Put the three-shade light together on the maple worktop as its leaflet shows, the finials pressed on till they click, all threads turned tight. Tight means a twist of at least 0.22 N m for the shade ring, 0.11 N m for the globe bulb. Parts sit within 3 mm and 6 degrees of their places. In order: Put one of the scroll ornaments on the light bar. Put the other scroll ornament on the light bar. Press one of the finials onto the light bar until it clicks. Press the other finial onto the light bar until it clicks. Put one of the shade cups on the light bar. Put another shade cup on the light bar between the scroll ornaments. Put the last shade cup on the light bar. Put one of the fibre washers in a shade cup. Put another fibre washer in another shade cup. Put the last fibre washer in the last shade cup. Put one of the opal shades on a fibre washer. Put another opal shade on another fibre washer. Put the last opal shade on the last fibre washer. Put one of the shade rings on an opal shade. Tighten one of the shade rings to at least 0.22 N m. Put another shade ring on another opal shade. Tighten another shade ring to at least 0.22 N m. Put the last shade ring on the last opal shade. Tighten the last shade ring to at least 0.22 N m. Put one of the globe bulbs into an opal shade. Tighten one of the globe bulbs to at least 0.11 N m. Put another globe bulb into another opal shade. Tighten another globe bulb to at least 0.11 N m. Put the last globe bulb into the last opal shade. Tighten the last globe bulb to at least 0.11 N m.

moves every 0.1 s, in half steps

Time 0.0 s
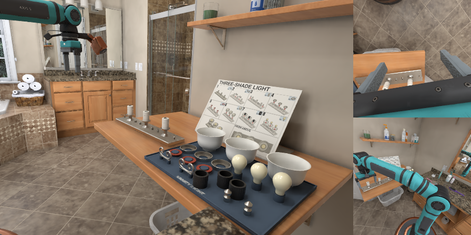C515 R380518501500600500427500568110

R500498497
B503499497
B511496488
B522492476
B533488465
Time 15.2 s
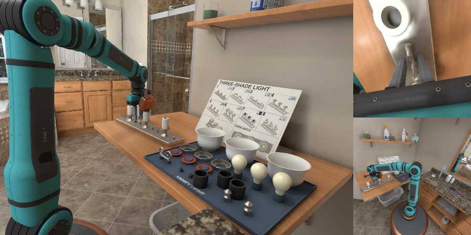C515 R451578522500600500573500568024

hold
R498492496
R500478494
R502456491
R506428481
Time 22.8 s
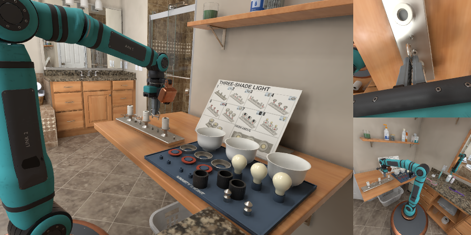C515 R477564494499600499574501567005

R496544507
R497522503501498499500
hold
R499500499
hold
hold
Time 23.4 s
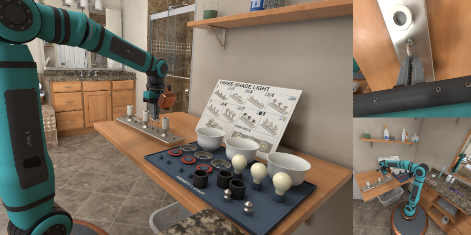C515 R476568494500600500573500568005

hold
hold
R500496497
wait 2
R500510497500502500500
R500522500
R500532500
R499530499
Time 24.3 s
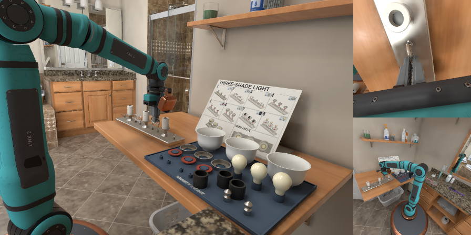C515 R477573495500600500574500567005

R498524496
R500516497
hold
R499502499
hold
hold
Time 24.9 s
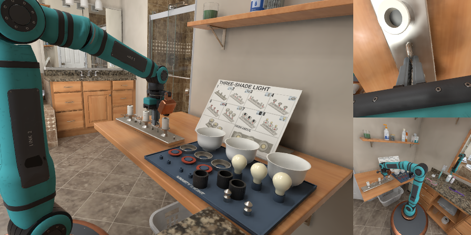C515 R477576495500600500574500567005

R499504499
R499510499
R500512497
R500508497
hold
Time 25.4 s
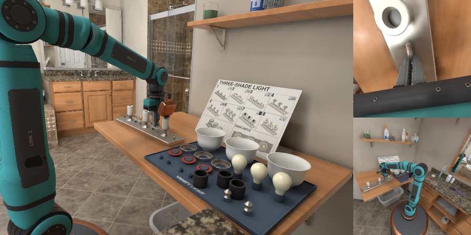C515 R477577495500600500574500567005

hold
R497504497500500500519
hold
R499502499
hold
R500492497
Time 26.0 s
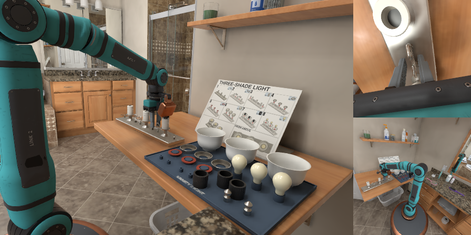C515 R477578495500600500574500567024

R500478494
R502456489500502500500
R509426478500506500500
R515406465500512500500
R522398448500516500500
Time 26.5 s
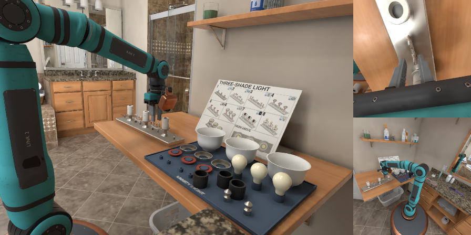C515 R478568492500600500576500565024

R529408433500522500505
R538432412500526500500
R546460397500532500500
R552486383498536499500
R556500377498538499500
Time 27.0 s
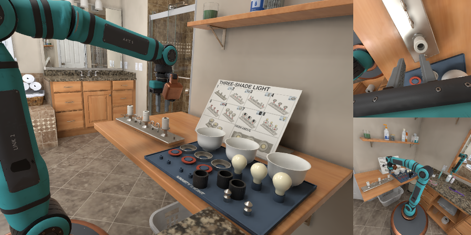C515 R487555473499600501588500548029

R557510376498540499500
R556514374498540499500
R557516374498540499500
R557516374498540499500
R557516374498540499500
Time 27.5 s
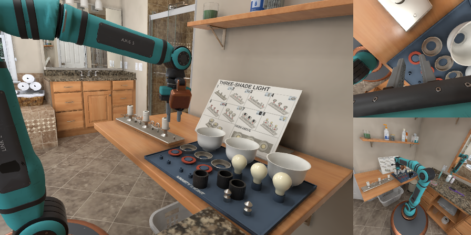C515 R499557446499600501598501520029

R557516373498540498500
R557516373498540498500
R557516372498540498500
R557516373498540500500
R557516374496540500500
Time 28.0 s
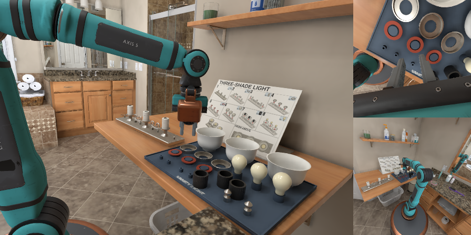C515 R512561419499600501600501490029

R558516374496540498500
R557518375498540498500
R556516375498540498500
R556516376498540501500
R558516376497538499500
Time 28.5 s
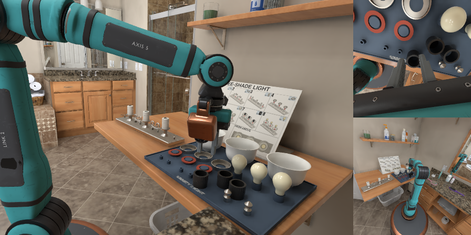C515 R524564392500600501592501461029

R556518381497536499500
R548520394497532499500
R539520414497528499500
R527520438497520499500
R516518460497514499500
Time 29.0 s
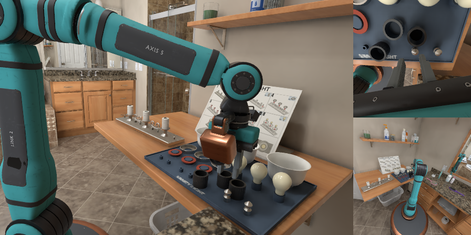C515 R534569371500600501581501441029

R507512480
hold
hold
R498498501500500500500
hold
R498500501
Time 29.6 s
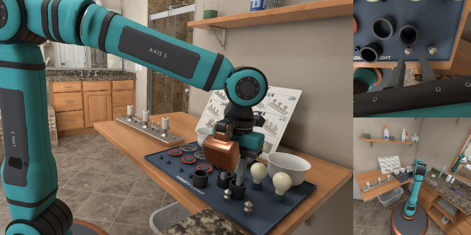C515 R535571368500600500579500438029

R496512508
R494526515
R494544515
R495554509
R498554504
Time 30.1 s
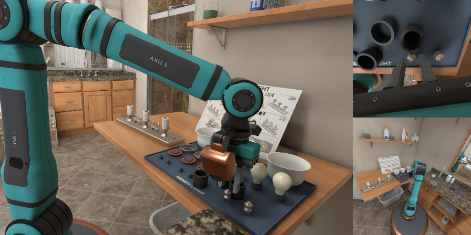C515 R535579371500600500579500438029

R498548501
R498534501
R498522501
R498510501
hold
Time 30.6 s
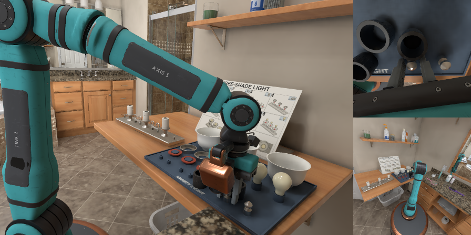C515 R535585371500600500579500439029

hold
R497498500500500500471
hold
hold
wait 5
R497498502
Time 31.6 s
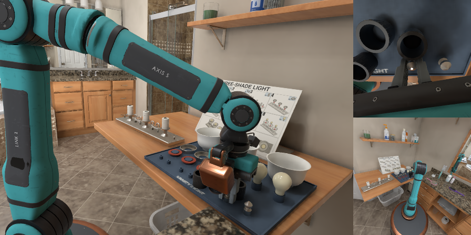C515 R535585371499600500579500438018

hold
hold
R497498502
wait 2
R496478501
R492456503
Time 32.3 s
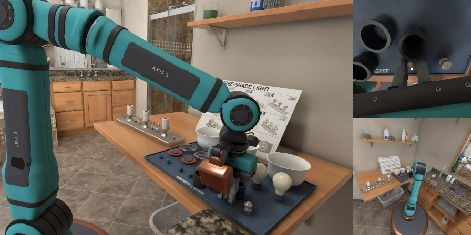C515 R535585371499600500579501439018

R489428509500498500500
R482416519500494500500
R471418541500484500500
R458426564500476500500
R444446587500466500500
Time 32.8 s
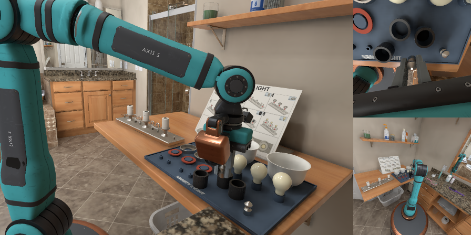C515 R530569377500600500583500445018

R436460602502460499500
R430474613502456499500
R427480618502454499500
R428484618503454501500
R427486619503452501500
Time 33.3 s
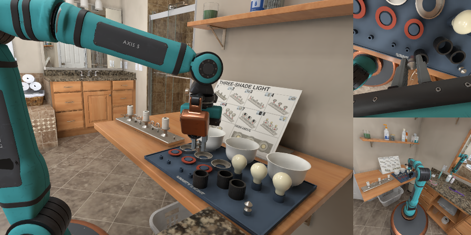C515 R516563401500600499597499474018

R428486617502452501500
R427486618502454500500
R427486617502454500500
R428488618502454502500
R428486619502454502500
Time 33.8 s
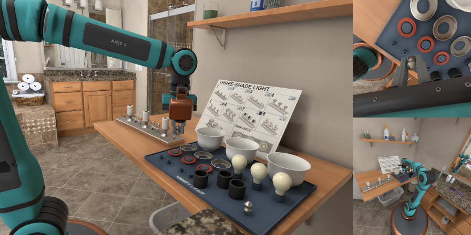C515 R501560426501600499600499509018

R427488618502454502500
R427486618502454500500
R428486619502452500500
R428486618502454501500
R429486618502454501500
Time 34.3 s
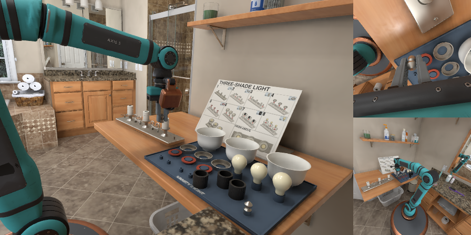C515 R485557452501600499591500542018

R427486618502454501500
R428486618502452501500
R428486618502454501500
R428488619503454502500
R426488618503454503500
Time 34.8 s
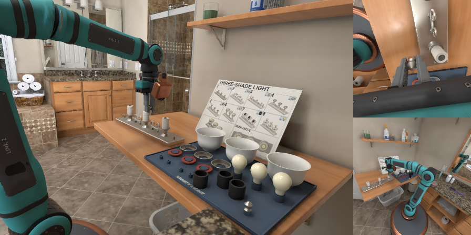C515 R470555477501600499571500571018

R428488617501454501500
R428488618501454502500
R429488618501454502500
R427488619501452502500
R428490618501452502500
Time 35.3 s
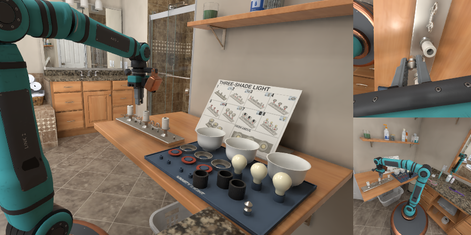C515 R455552503501600499542500591018

R428492620501454502500
R429494619503454501500
R427496620502454501500
R428498617502454502500
R433512607500458502500
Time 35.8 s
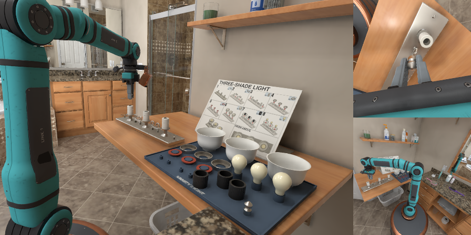C515 R439551528500600500508500600018

R442530595500462502500
R453560577502470502500
R462584561502476500500
R472592544502482500500
R480584530502488500500
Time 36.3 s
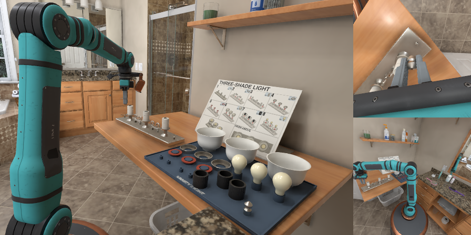C515 R429564545500600499486501599018

R487564518502492500500
R492544511
hold
R498510500
hold
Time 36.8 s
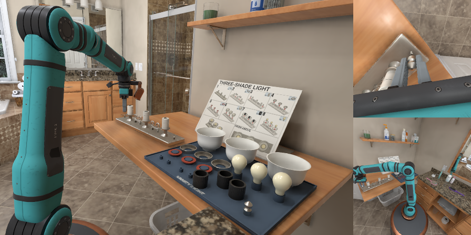C515 R428574548500600500482500598018

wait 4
R500496498
hold
R501496496
hold
hold
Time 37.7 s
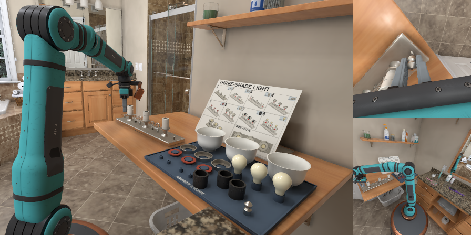C515 R428574548500600500482500598018

hold
R498508498
R498520498
R498528498
R498526498
R498520498
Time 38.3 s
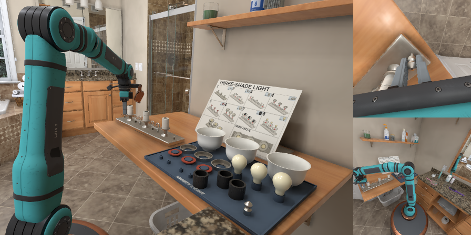C515 R428578548500600500482500598018

R498514498
hold
hold
hold
hold
R498504498
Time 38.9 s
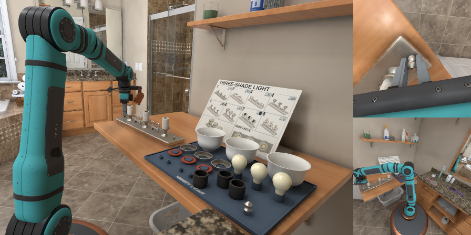C515 R428580548500600500482500598018

R498512498
R498518498
R498520498
R499520496
R499524496
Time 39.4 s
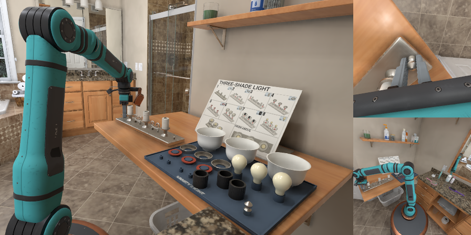C515 R428583548500600501482499598018

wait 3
R501508496
R501500496
R501496496
R501492496
hold
hold
R501492496500500500512
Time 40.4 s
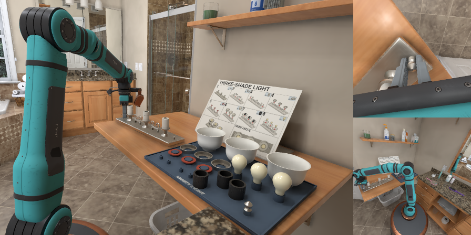C515 R428583548500600500482500598018

hold
hold
hold
R496494499
R498478498
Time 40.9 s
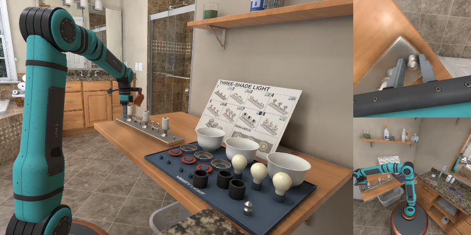C515 R428582548500600500482500598030

R498454498
R501422496
R501398494
R507382483
R516380470500502500500
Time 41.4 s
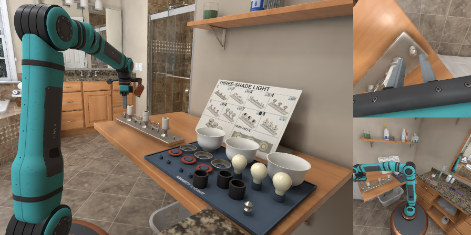C515 R428566547500600500482500598030

R527396452500504500500
R538420434
R552448412498506500500
R562470395498508500500
R569486385500508500500
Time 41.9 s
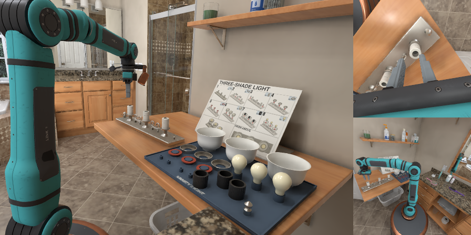C515 R438550532500600500486500599030

R569494383500508500500
R570498380500508498500
R571498382498508498500
R571500381498508498500
R571502382498508500500
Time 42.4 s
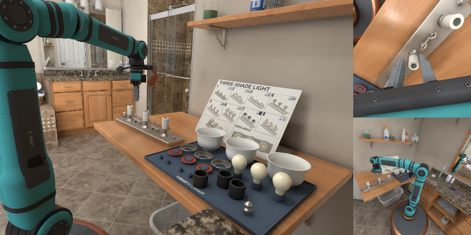C515 R453550507500600500492500600030

R572504381500508500500
R570506381500508498500
R571508380498508498500
R571510381498508498500
R572512382498508498500
